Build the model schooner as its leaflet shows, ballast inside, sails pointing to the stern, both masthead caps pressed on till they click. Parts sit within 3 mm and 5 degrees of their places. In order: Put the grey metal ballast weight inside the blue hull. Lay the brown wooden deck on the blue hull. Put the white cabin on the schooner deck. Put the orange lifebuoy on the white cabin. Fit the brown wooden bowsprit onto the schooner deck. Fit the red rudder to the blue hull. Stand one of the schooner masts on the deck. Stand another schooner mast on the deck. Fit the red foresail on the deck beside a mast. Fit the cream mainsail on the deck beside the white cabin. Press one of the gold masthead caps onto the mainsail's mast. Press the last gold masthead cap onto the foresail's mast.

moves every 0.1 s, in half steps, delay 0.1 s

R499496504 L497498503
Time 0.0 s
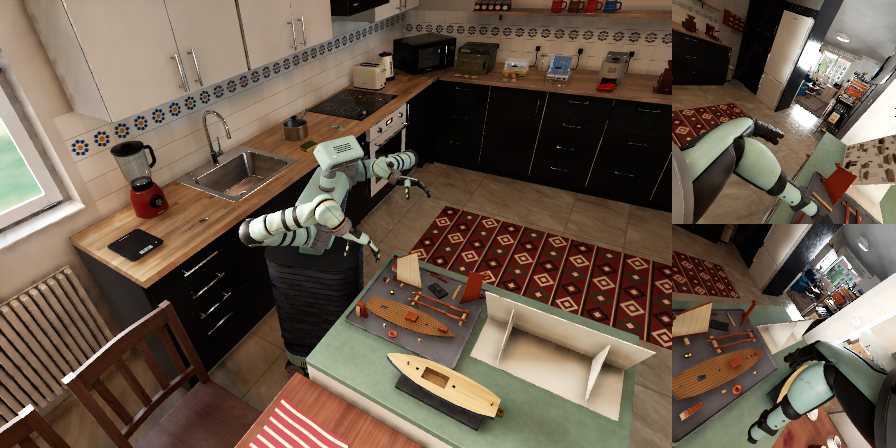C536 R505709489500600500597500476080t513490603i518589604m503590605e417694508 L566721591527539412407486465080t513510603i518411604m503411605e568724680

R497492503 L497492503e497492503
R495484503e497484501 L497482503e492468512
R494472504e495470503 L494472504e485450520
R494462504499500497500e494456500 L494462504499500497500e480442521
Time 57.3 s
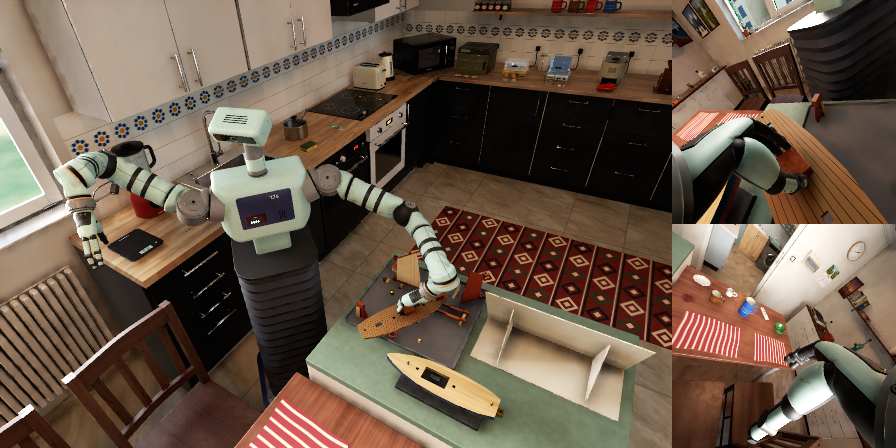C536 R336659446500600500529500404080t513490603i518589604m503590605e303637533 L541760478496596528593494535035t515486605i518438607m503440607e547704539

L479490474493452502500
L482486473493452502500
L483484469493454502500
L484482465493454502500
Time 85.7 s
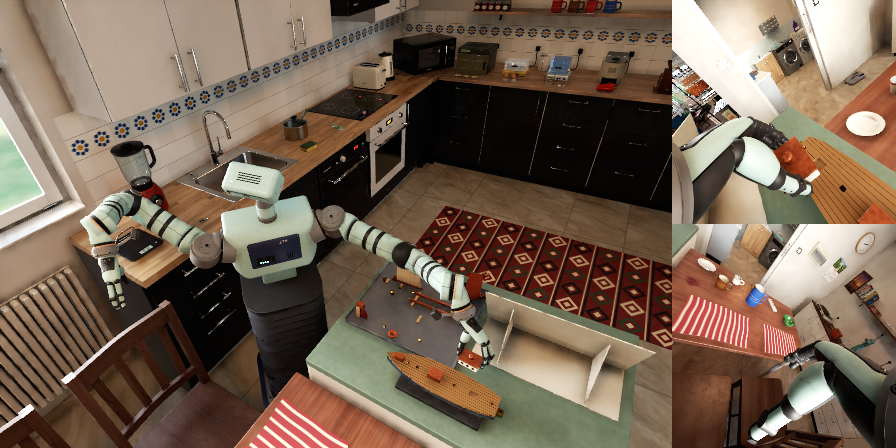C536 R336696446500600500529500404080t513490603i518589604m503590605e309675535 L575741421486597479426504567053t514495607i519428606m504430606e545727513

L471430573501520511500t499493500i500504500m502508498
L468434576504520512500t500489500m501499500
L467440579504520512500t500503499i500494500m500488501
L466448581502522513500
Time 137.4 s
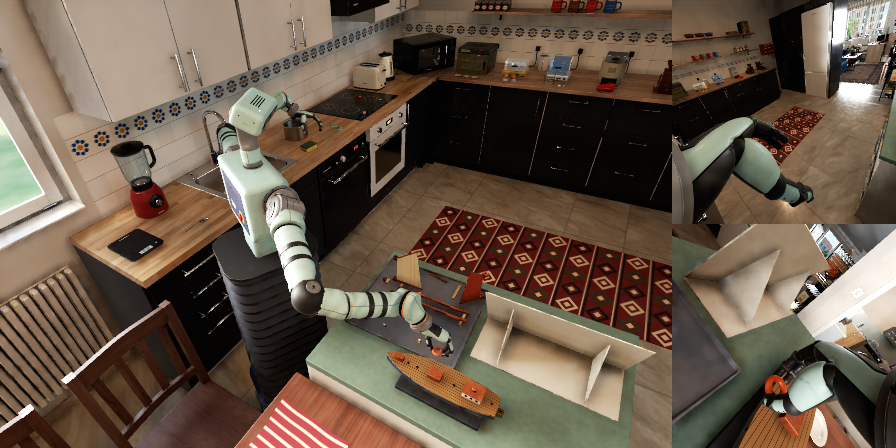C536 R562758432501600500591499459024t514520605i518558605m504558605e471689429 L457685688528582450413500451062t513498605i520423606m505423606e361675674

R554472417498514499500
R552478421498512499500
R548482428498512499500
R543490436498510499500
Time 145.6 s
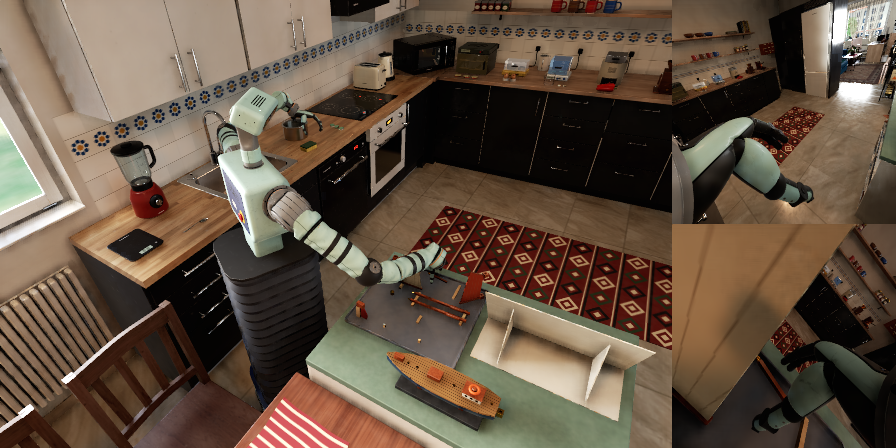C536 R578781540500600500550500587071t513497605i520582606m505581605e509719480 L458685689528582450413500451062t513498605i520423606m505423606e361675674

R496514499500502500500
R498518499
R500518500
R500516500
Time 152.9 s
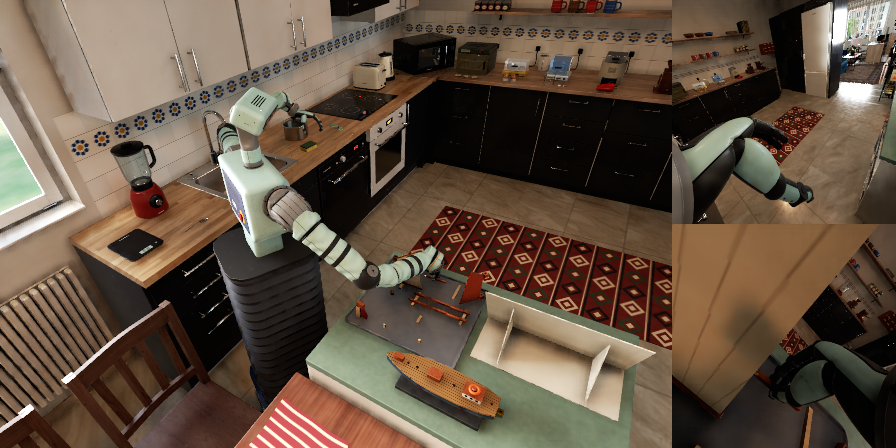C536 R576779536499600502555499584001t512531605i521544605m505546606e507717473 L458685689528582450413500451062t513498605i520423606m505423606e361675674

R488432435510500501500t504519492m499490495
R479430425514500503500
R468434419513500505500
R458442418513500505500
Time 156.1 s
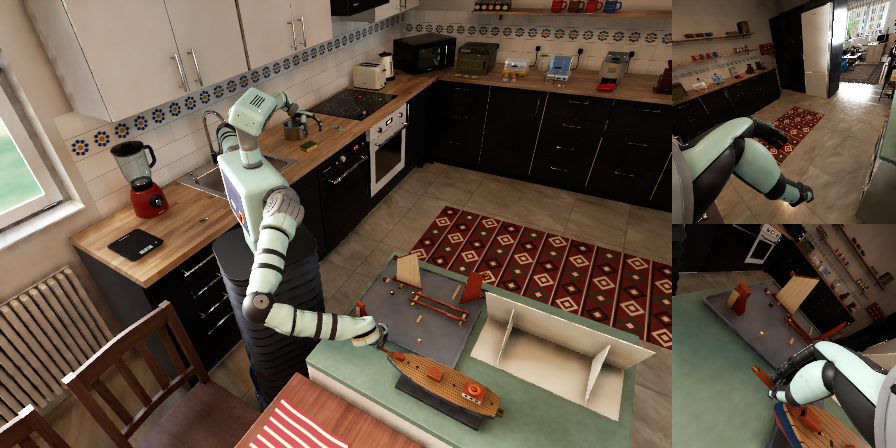C536 R515767448501600500559500581001t513531605i520545606m506545605e436698429 L457685688528582450413500451062t513498605i520423606m505423606e361675674

hold
R502498501
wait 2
R502498501500496500500
R502498501502494501500
R502498501503492503500
R504498501
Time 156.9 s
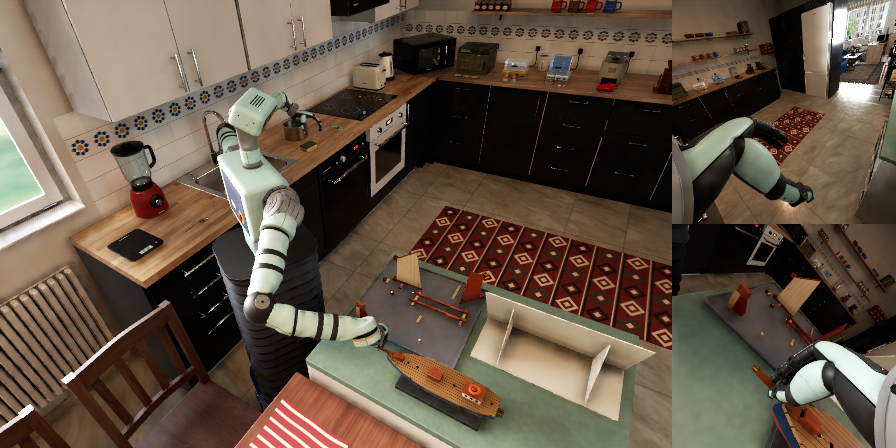C536 R516767448501600500557499582001t513531605i520545606m506545605e437698429 L457685688528582450413500451062t513498605i520423606m505423606e361675674

R504498499500496500500
R503498499500498500500
R503498499
hold
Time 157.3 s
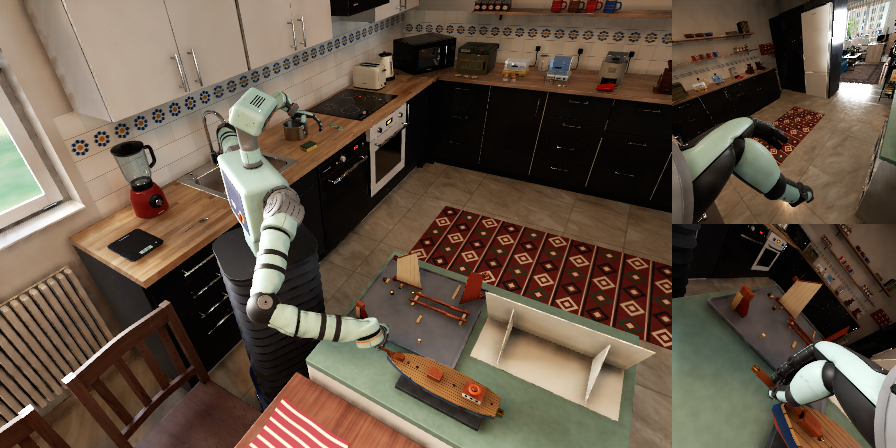C536 R516767448499600501554499584001t513531605i520545606m506545605e439698429 L457685688528582450413500451062t513498605i520423606m505423606e361675674

hold
hold
R500498500503500499500
R503498499504500499500
R505498497
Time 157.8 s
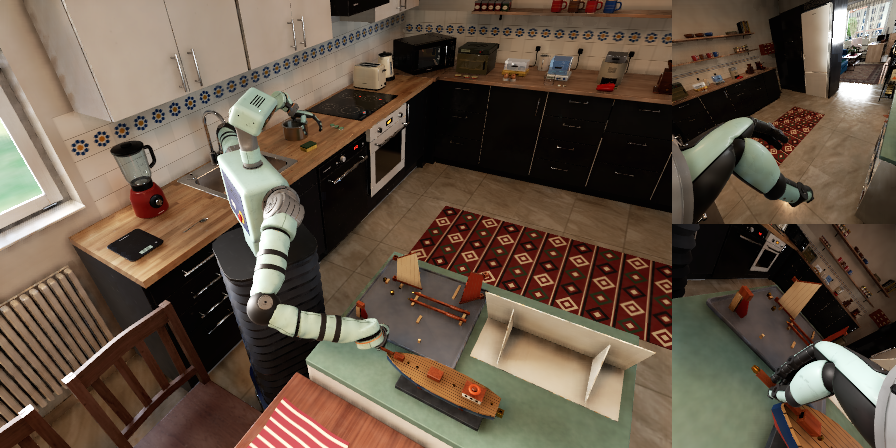C536 R516767448500600503554498584001t513531605i520545606m506545605e439699429 L457685688528582450413500451062t513498605i520423606m505423606e361675674

R506500496
R508498496
R508496496
R505498497t501519492i498490496m499493496
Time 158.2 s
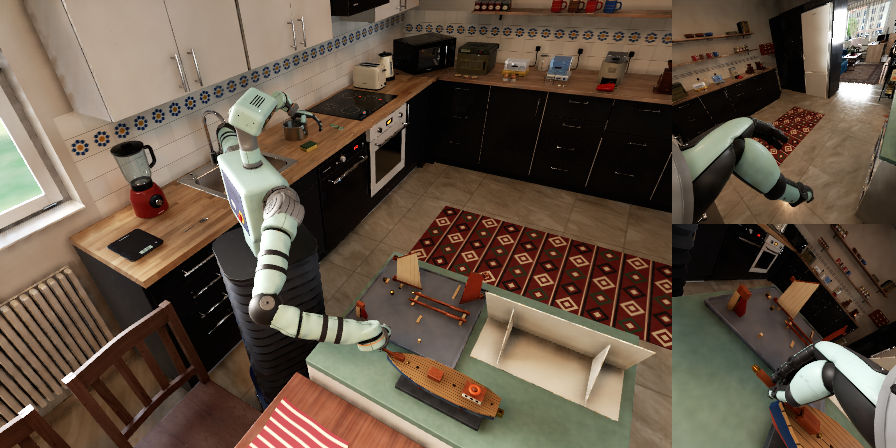C536 R517767447499600503554498584001t514531605i520545606m506545605e440699429 L457685688528582450413500451062t513498605i520423606m505423606e361675674

hold
hold
hold
R502498501
R497498501
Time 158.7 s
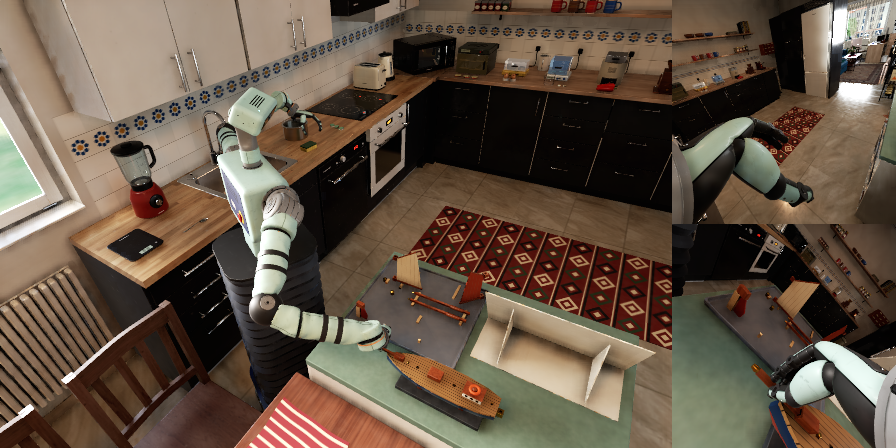C536 R517767447500600503554498584001t514531605i521545606m506545605e440699429 L457685688528582450413500451062t513498605i520423606m505423606e361675674

R497498503
R497496503501500498500
hold
R503496499
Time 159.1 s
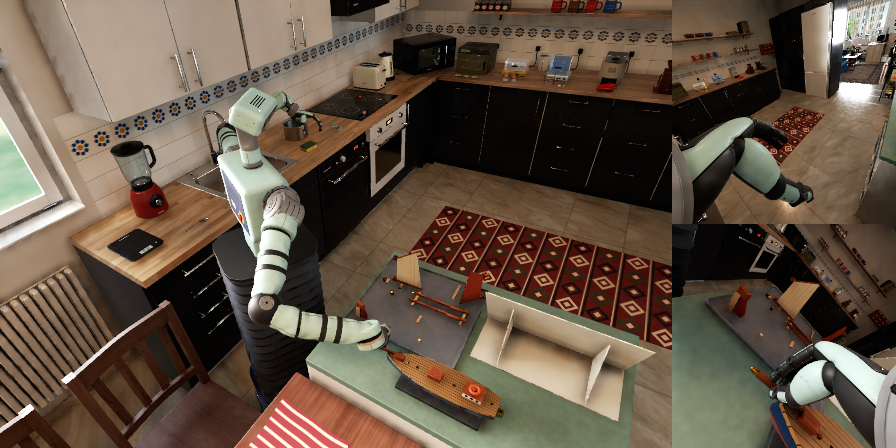C536 R517767447500600503554497584001t512531605i521545606m506546606e439699430 L457685688528582450413500451062t513498605i520423606m505423606e361675674

R506498496
R508498496
R508498496
Rt502518493i496490496m499490495
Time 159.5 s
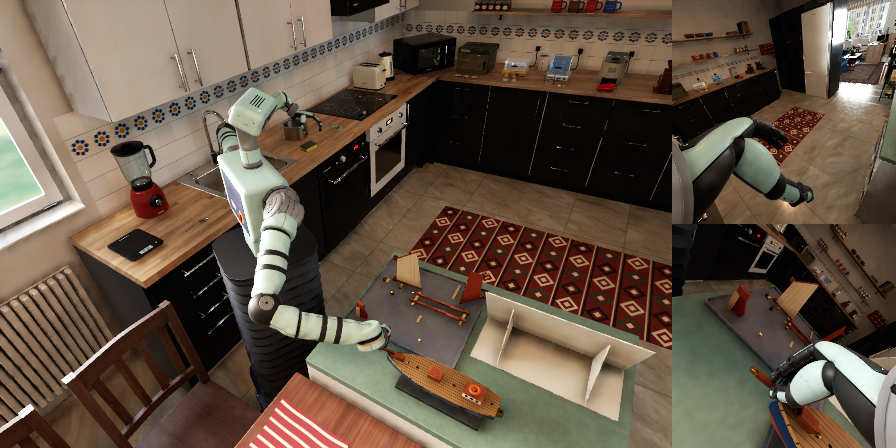C536 R517767447500600503554497584001t513531605i521545606m506546606e440700430 L457685688528582450413500451062t513498605i520423606m505423606e361675674

hold
hold
R500498500
R494498504
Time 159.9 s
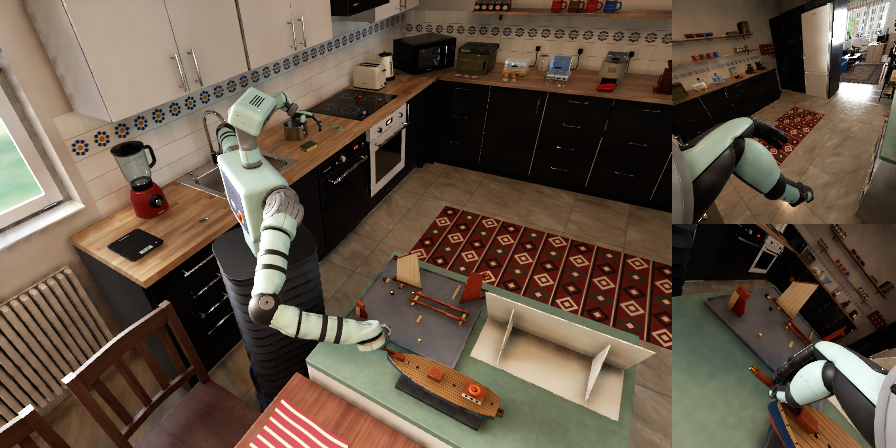C536 R517767447500600503554497584002t513531605i520545606m507546605e439699429 L457685689528582450413500451062t513498605i520423606m505423606e361675674

R494500504501508498500
R495500503501514496500
R496498501501514496500
R497498501501510496500
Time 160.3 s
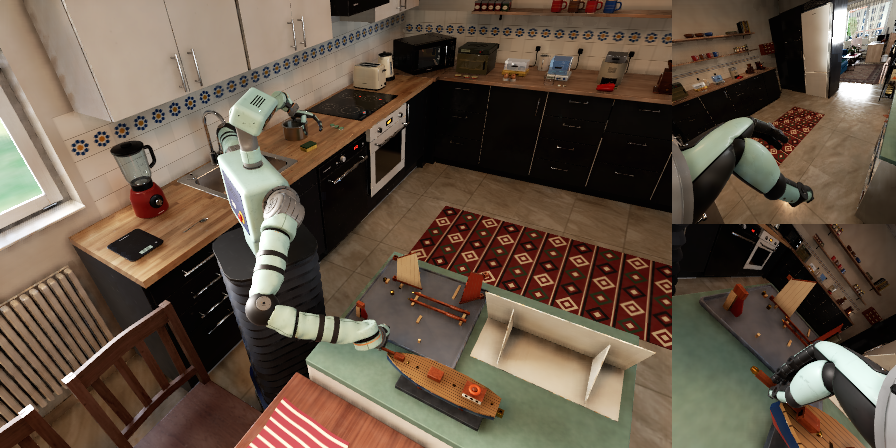C536 R516767447502600504560495580001t513531605i520545606m507546605e435700430 L457685688528582450413500451062t513498605i520423606m505423606e361675674

R501498498501504498500
hold
R504498499
hold
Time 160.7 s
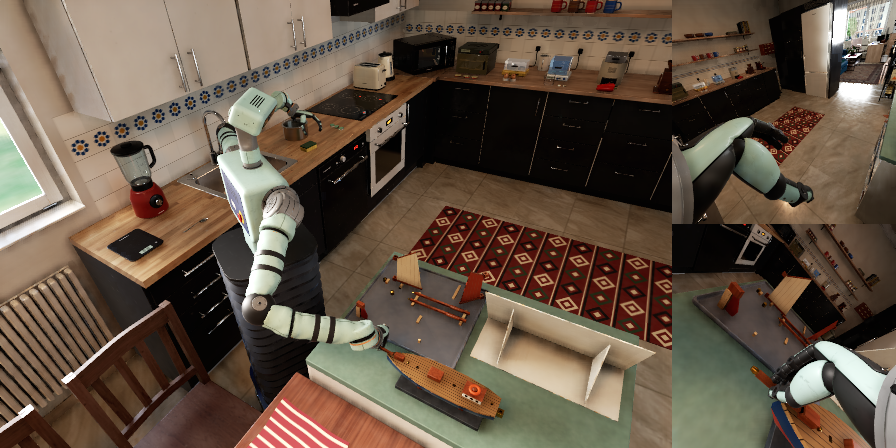C536 R516767447504600504562494578001t513531605i520545606m507546605e435700431 L457685688528582450413500451062t513498605i520423606m505423606e361675674

hold
R500498500
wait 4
R502498501
R504498499
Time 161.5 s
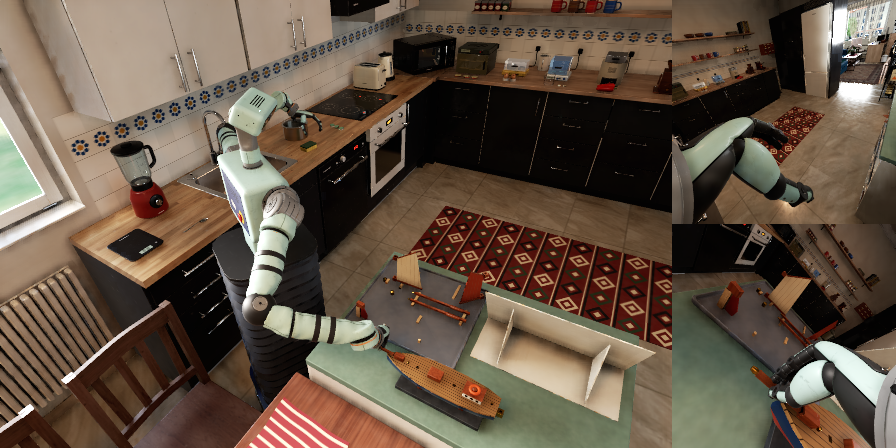C536 R517767447504600504562494578001t513531605i520545606m507546605e435701431 L457685688528582450413500451062t513498605i520423606m505423606e361675674

R507498498
R507498498
R505498497
R503498497t503518493i498491496m497490495
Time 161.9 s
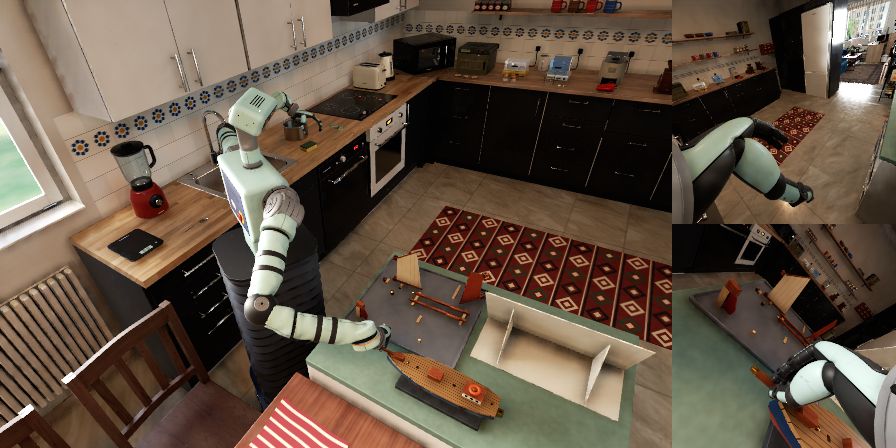C536 R518767447504600504562494578001t513531605i520545606m507546605e436701431 L457685688528582450413500451062t513498605i520423606m505423606e361675674

hold
hold
hold
R503498497501498503500
R509496492501496503500
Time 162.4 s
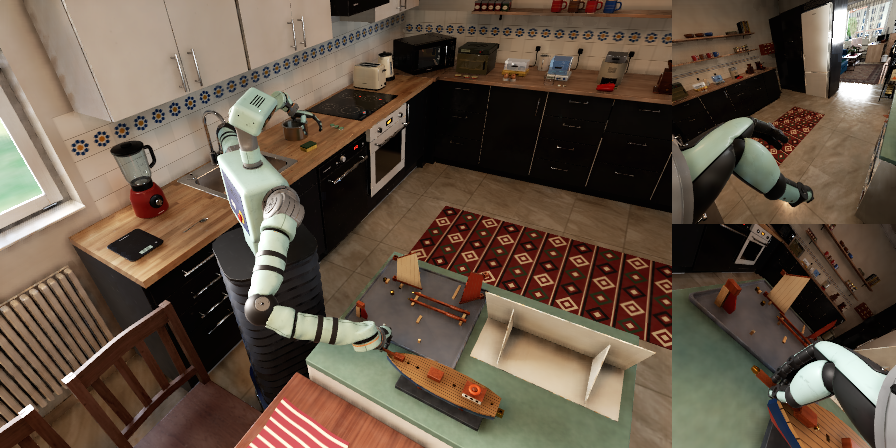C536 R518767446504600504562494578002t513531605i520545606m505546605e436701431 L457685688528582450413500451062t513498605i520423606m505423606e361675674

R513496492
R516498491
R513500492
R511498493
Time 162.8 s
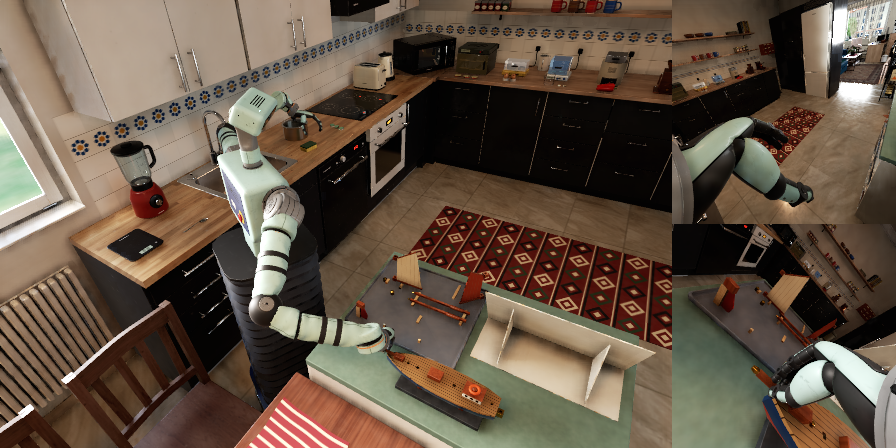C536 R521767444502600505560494579002t513531605i520545606m505546605e440701430 L457685688528582450413500451062t513498605i520423606m505423606e361675674

R509498492
R508498494
hold
hold
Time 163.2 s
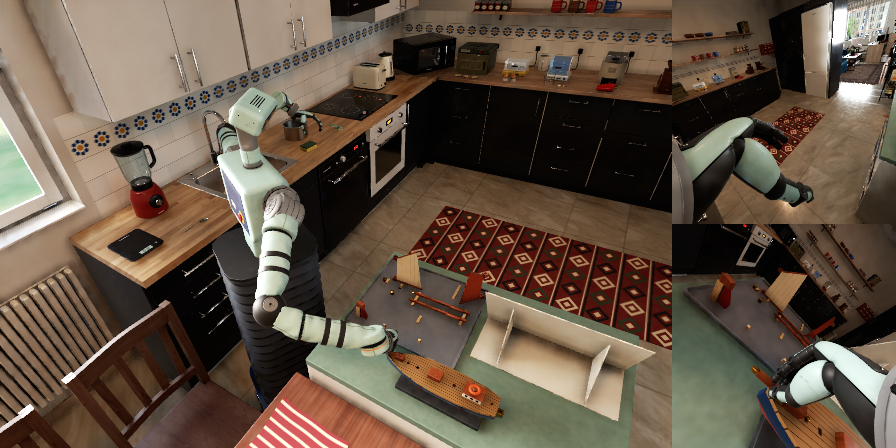C536 R523767443502600505560495579002t513531605i520545606m505546605e442702430 L457685688528582450413500451062t513498605i520423606m505423606e361675674

hold
R503498499
R503498497
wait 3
Rt501514495i499493497m499492496
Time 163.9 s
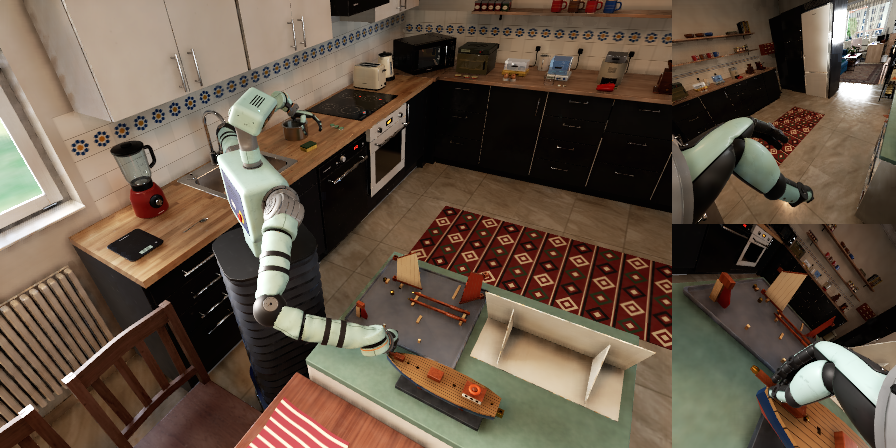C536 R523767443503600505560495579002t514531605i520545606m505546605e442702430 L457685688528582450413500451062t513498605i520423606m505423606e361675674

Rt500505499i500498499m500497499
Rt500499500i500501500m500501500
Rt500499500m500501500
Rt500499500i500502500m500502500
Rt500498500i500502500m500502500
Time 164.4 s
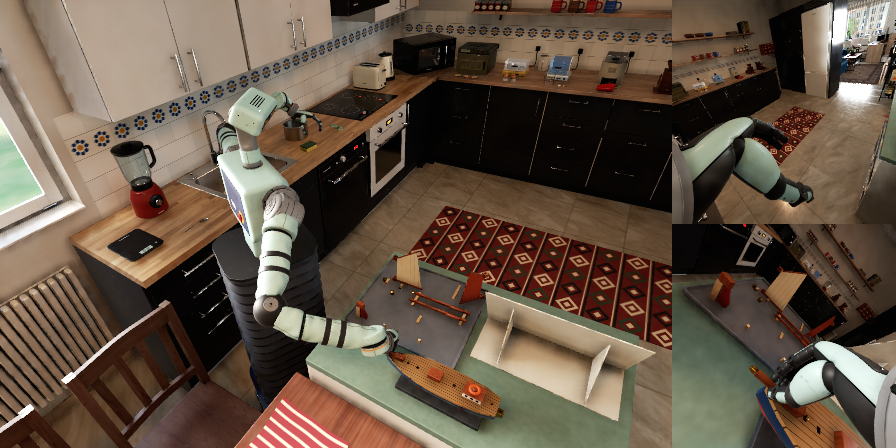C536 R523767443503600505561495579006t514529605i520547606m505548606e442702430 L457685688528582450413500451062t513498605i520423606m505423606e361675674

R502498501t500495500i499507500m500505500
Rt500490499i499511499m500510499
Rt499491499i500511499m500511499
Ri500508500
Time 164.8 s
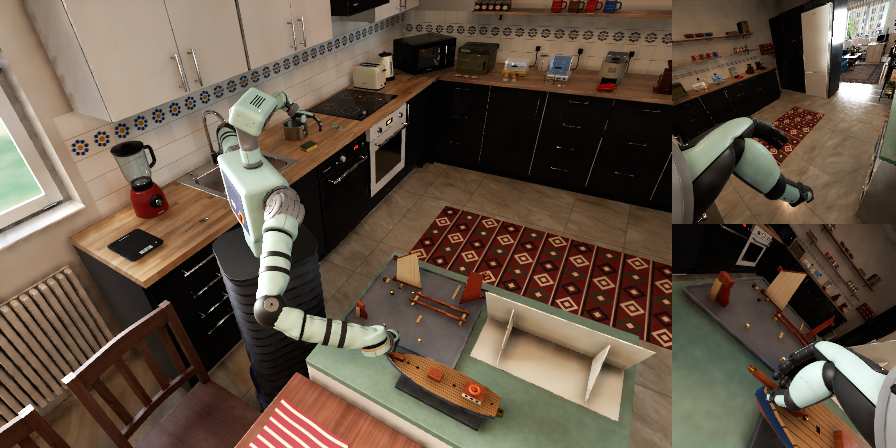C536 R523767443503600505561495579020t513522605i519555605m505555605e443702430 L457685688528582450413500451062t513498605i520423606m505423606e361675674

hold
hold
hold
hold
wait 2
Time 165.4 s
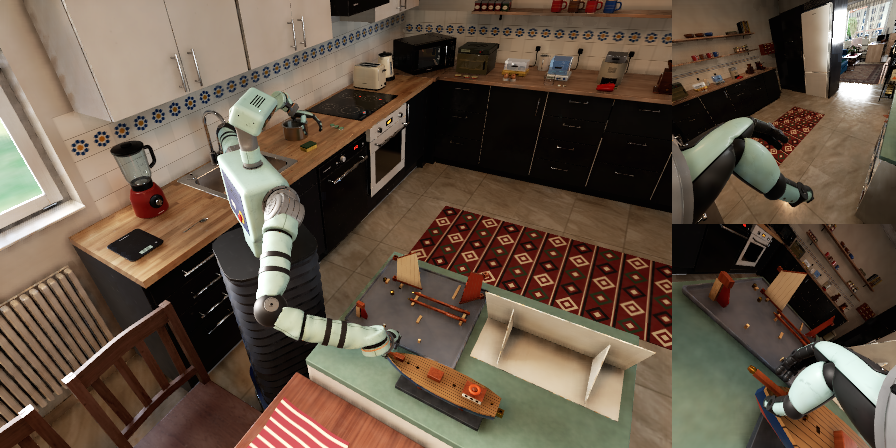C536 R523767443503600505561495579030t513518604i520561605m505561605e442702430 L457685688528582450413500451062t513498605i520423606m505423606e361675674

hold
R500492500
R500484500
R500472500
R498464499
R492464510504508501500
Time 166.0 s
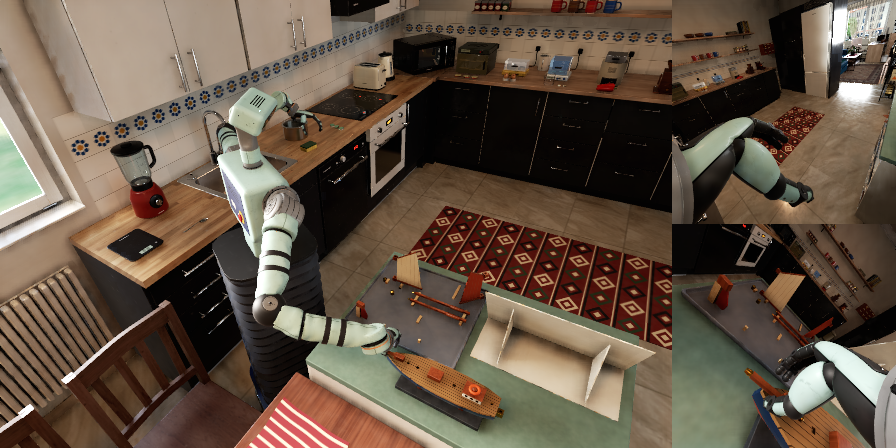C536 R523763443503600505561495579030t513518604i520561605m505561605e441698429 L457685688528582450413500451062t513498605i520423606m505423606e361675674

R485472520508516503500
R480484529511522506500
R475496536515528507500
R472506539515530505500
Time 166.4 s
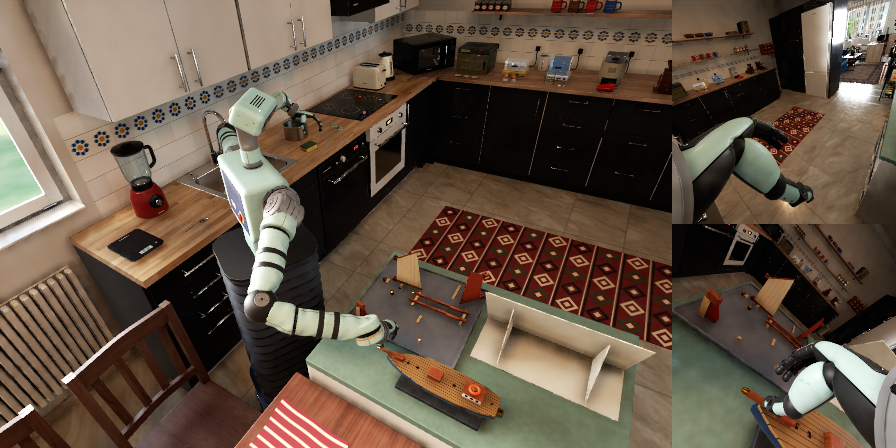C536 R519758448501599510571492570030t512518604i520561605m505561605e434695429 L457685688528582450413500451062t513498605i520423606m505423606e361675674

R471510543515532505500e455510514
R470512545516534508500e453520520
R471514543516532508500e451532528
R471516543516532508500e449536533
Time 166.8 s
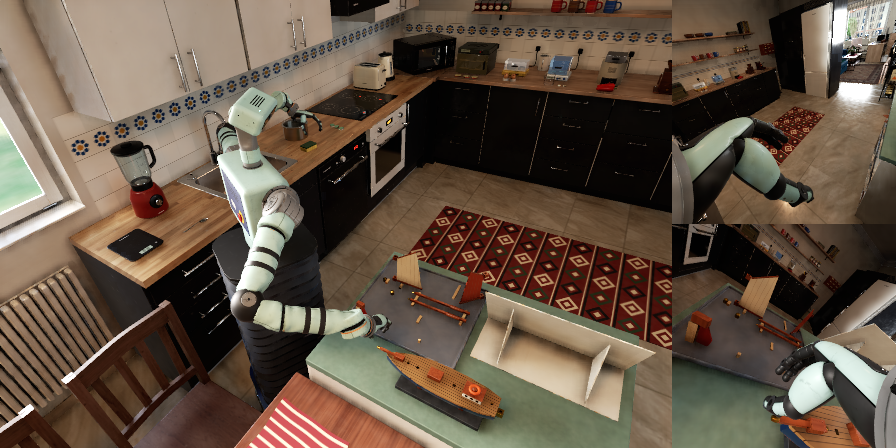C536 R513761457500598522586489549030t512518604i520561605m505561605e424699433 L457685688528582450413500451062t513498605i520423606m505423606e361675674

R470514545516532508500e449524531
R470514545516532508500
R470514545516534508500
R471514543515534507500
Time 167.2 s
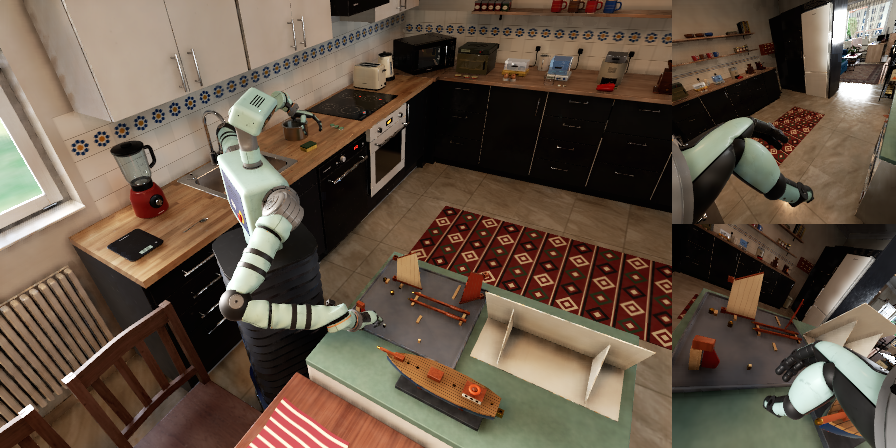C536 R506765468501594534596490524030t512518604i520561605m505561605e414703440 L457685688528582450413500451062t513498605i520423606m505423606e361675674

R471516543515532507500
R470514545517532506500e450536561
R472514545516532508500e447542575
R473516543515530507500e453536577
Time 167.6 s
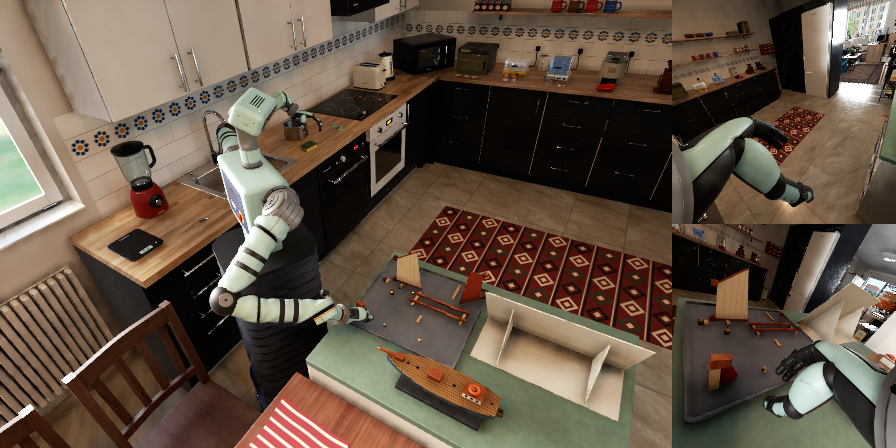C536 R499768478507590544600493498030t512518604i520561605m505561605e403711453 L457685688528582450413500451062t513498605i520423606m505423606e361675674

R476516540513528506500e460524569
R481514538511526506500e467520565
R487512533509520505500e474520565
R494512530507514504500e486522554
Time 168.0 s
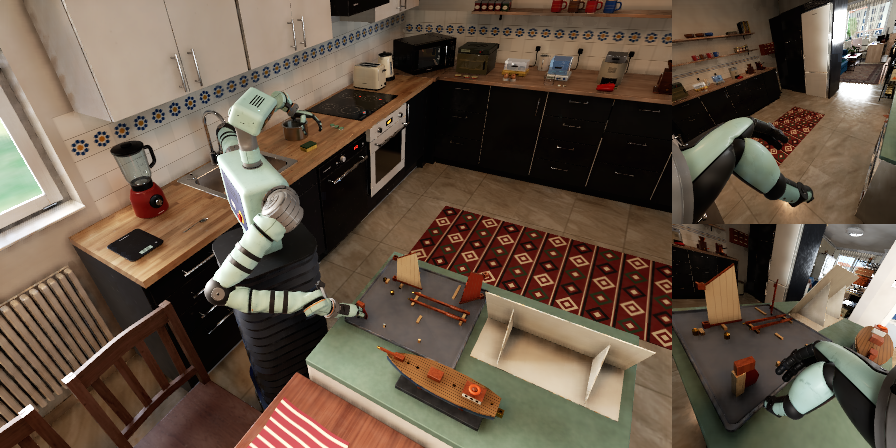C536 R494771487513586550597499477030t513518604i520561605m505561605e395716468 L457685689528582450413500451062t513498605i520423606m505423606e361675674

R504512527506510502500e497518533
R508510520e505512510
R509506511e507506498
hold
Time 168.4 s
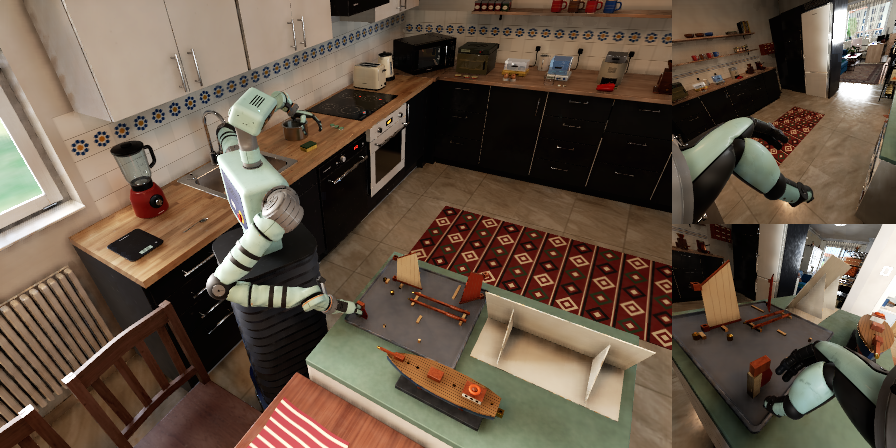C536 R494774492515584552596500471030t512518604i520561605m505561605e395719472 L457685689528582450413500451062t513498605i520423606m505423606e361675674

hold
hold
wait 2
R503500499
hold
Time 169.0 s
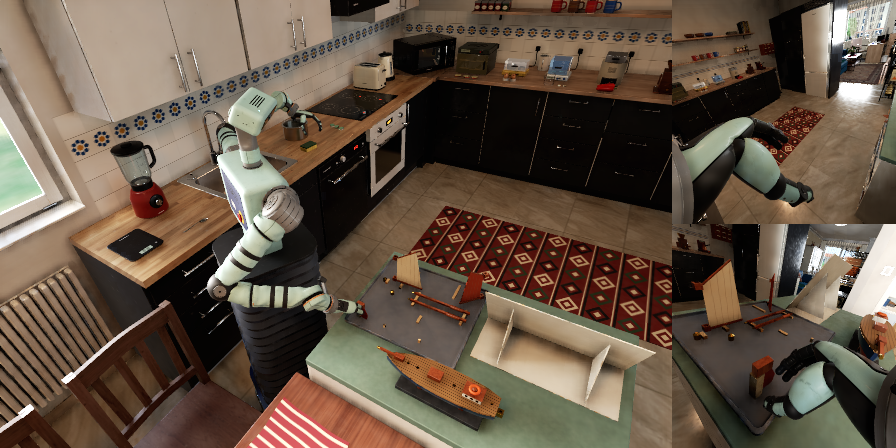C536 R495774493515584552596500471030t512518604i520561605m505561605e395719472 L457685689528582450413500451062t513498605i520423606m505423606e361675674

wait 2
R506498502
R508498507502500501500e507502492
R509498510e508502488
R509498510503500499500e507502492
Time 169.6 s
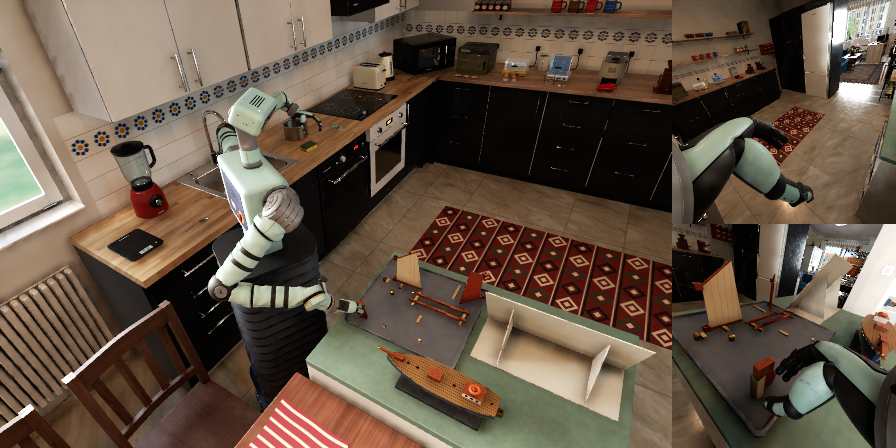C536 R495774494515584552596501471030t512518604i520561605m505561605e396719471 L457685689528582450413500451062t513498605i520423606m505423606e361675674

R510498508e509504492
R513498505e510504491
R513500505e511506491
R509500505e509504492
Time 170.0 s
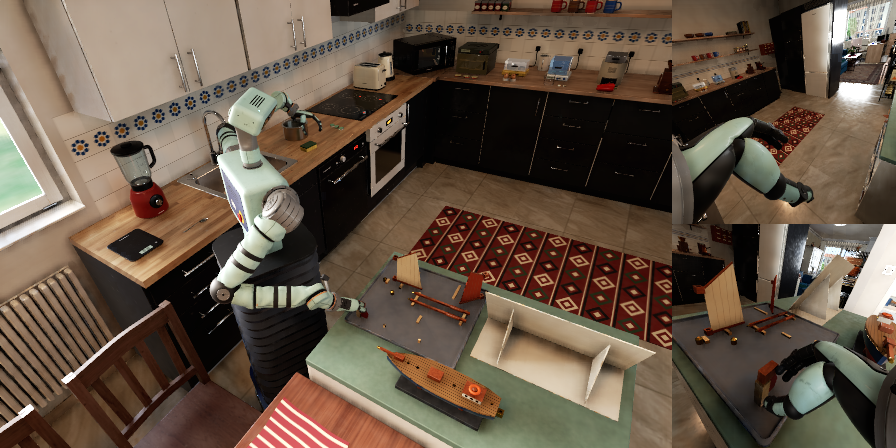C536 R498774496516583553596500471030t512518604i520561605m505561605e398720469 L457685689528582450413500451062t513498605i520423606m505423606e361675674

Ri501500500e506502496
R506498502
R504498501i501501500
hold
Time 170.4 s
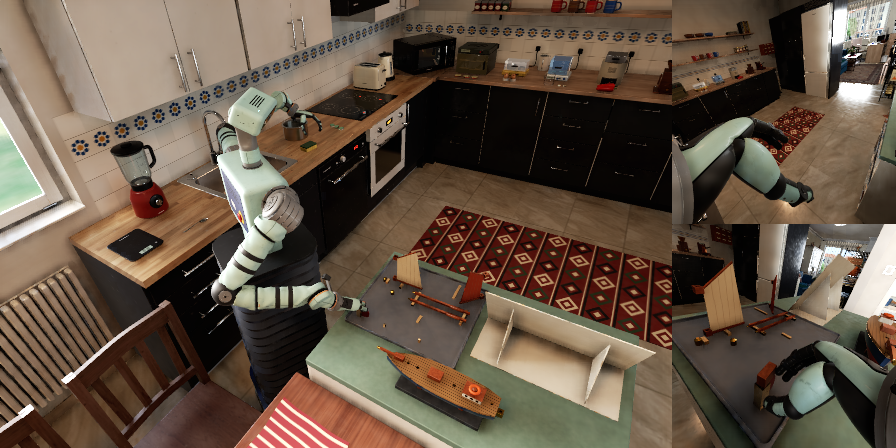C536 R498774496516583553596500471029t512518604i520559605m505561605e399720468 L457685688528582450413500451062t513498605i520423606m505423606e361675674

hold
hold
Ri501502500
hold
Ri501502501
Ri501502501
hold
hold
hold
Ri501502500
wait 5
Ri500502500
hold
hold
Ri500502501
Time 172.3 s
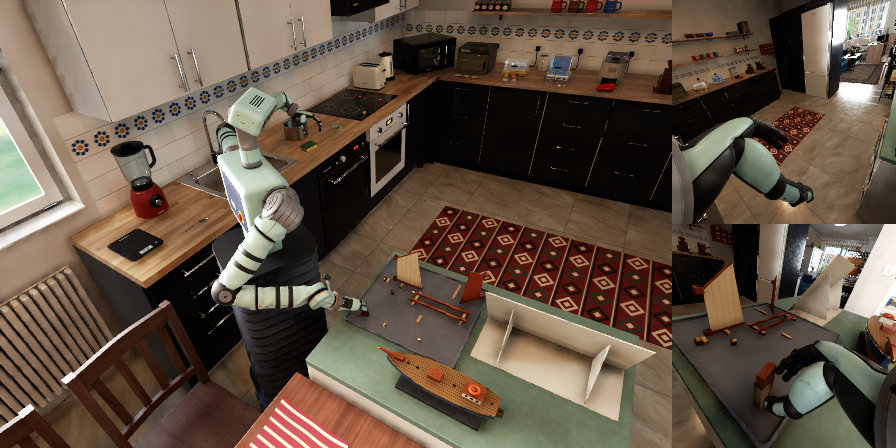C536 R498774496516583553596500471030t512518604i520561605m505561605e399720468 L457685688528582450413500451062t513498605i520423606m505423606e361675674

hold
hold
hold
Ri501501500
hold
Ri501500500
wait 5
Ri500500499
hold
hold
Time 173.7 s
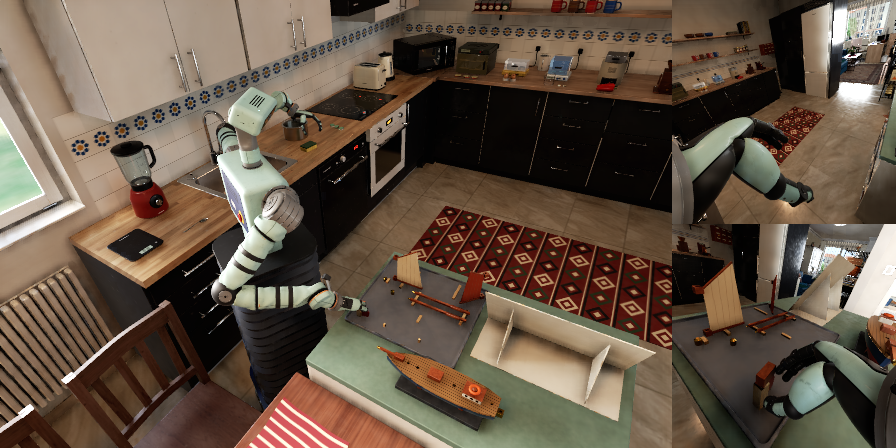C536 R498774496516583553596500471030t512518604i520561605m505561605e399720468 L457685688528582450413500451062t513498605i520423606m505423606e361675674

hold
hold
Ri500500501
hold
hold
Ri501500500
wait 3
R499496496i500498500e499494489
R497496490t500501500i500499500e501486477
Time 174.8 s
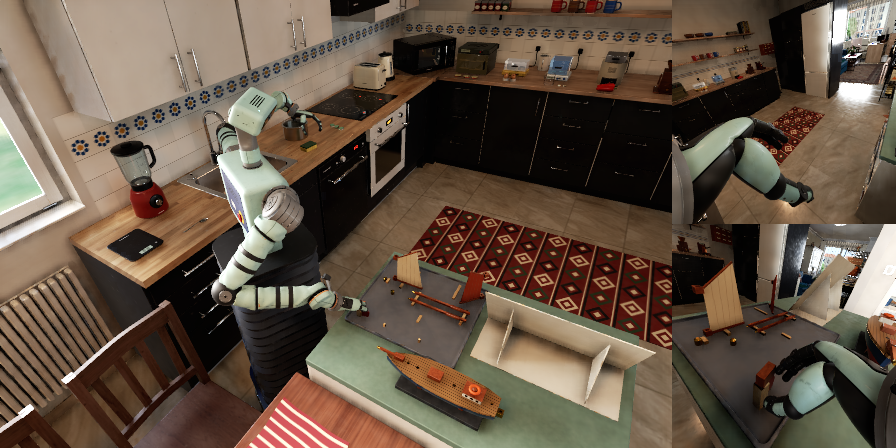C536 R498774496516583553596500471030t512518604i520560605m505561605e399720468 L457685688528582450413500451062t513498605i520423606m505423606e361675674

R497496478500502500500t501507499i499497499m500497499e503478467
R503496467501506503500t501513498i499494499m500494499e504482470
R523500463501510503500t500499500i500499500m500501500
R545506460501516503500t500503500i500498500m500499500
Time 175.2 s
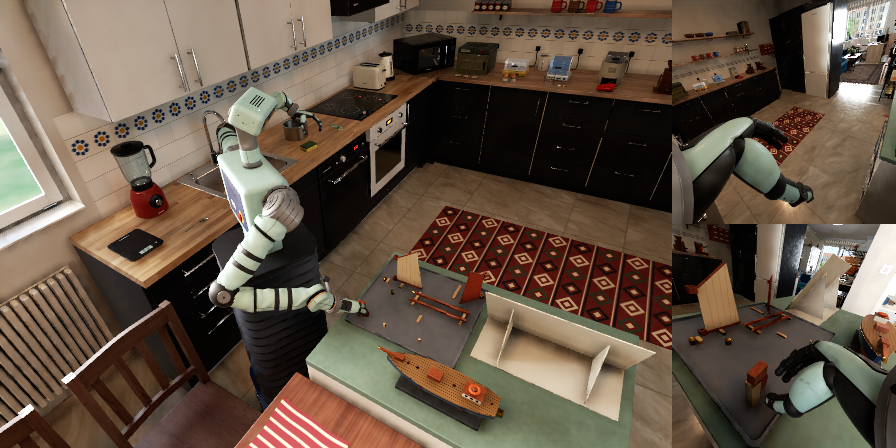C536 R498774491516583553595502468018t513526603i520556605m505557604e401718462 L457685689528582450413500451062t513498605i520423606m505423606e361675674

R563510458501522503500t499495501i500502501m500501501e540536499
R572514457501528503500e549544506
R574514456501532503500t500496501e552548515
R572510455501536503500e552548522
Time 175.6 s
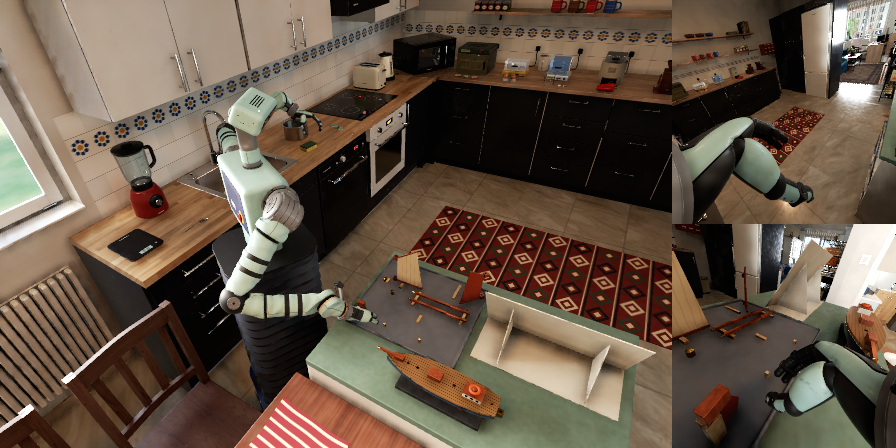C536 R512777482524583551588504452023t513522604i520557606m505559605e411726463 L457685688528582450413500451062t513498605i520423606m505423606e361675674

R563498458499538502500e545540522
R549488462497538503500e538532519
R534476474496538501500e525526521
R519466487496538499500e512522527
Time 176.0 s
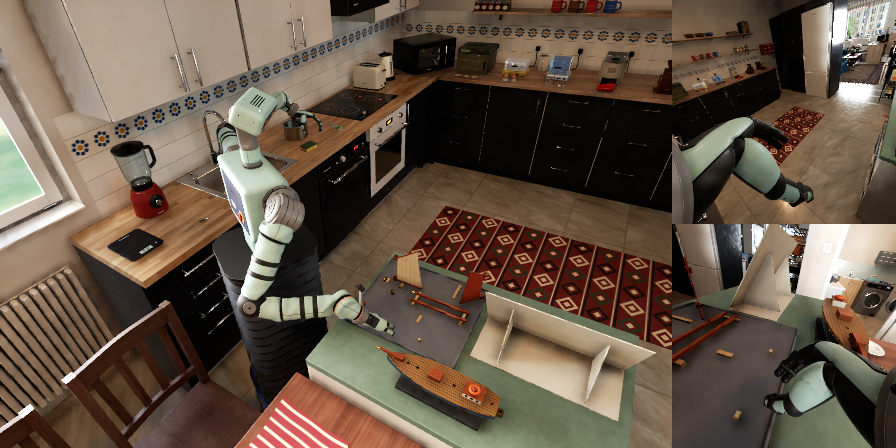C536 R525776473535583543571506430025t513520605i520558606m505559605e419733466 L457685688528582450413500451062t513498605i520423606m505423606e361675674

R503460503495536496500e502520539
R492458516493532496500e494518549
R487458525495528496500e493516546
R484460528496524499500e493512538
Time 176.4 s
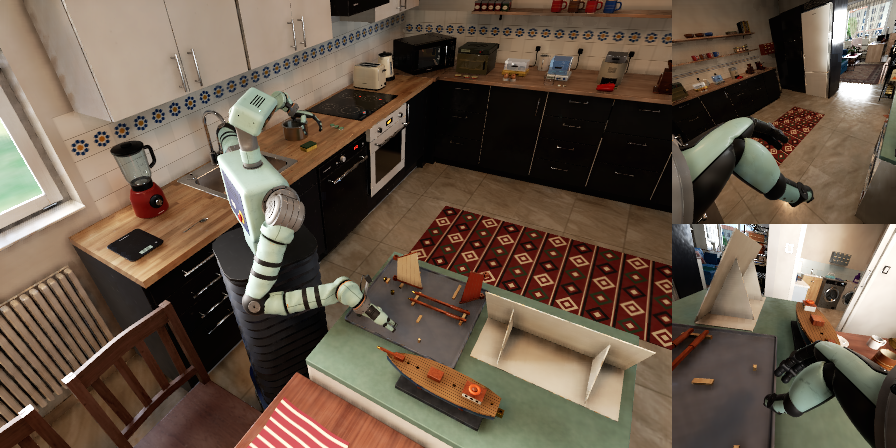C536 R526768473546584531554502416025t513520605i520558606m505559605e419736472 L457685688528582450413500451062t513498605i520423606m505423606e361675674

R483466524498518499500e496508524
R487472519498514499500e498504512
R494480513498510499500e501502503
R497488508500506500500e503500499
